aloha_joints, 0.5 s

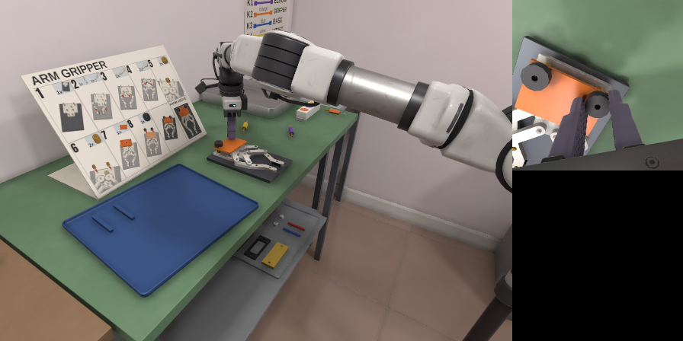R joints -10 100 110 60 70 79 -85, 869 -197 57, 0 0 -100, 64 -77 0, 23. Torso joints 628. Base. Camera 362 499 467, 43 -73 -53, -85 -53 4
[-0.181, 1.752, 1.926, 1.039, 1.226, 1.370, -1.489, 0.21, 0.628, 0.000, 0.000, 0.000]

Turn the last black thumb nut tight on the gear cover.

[-0.195, 1.706, 1.846, 1.034, 1.305, 1.404, -0.372, 0.00, 0.628, 0.000, 0.000, 0.000]
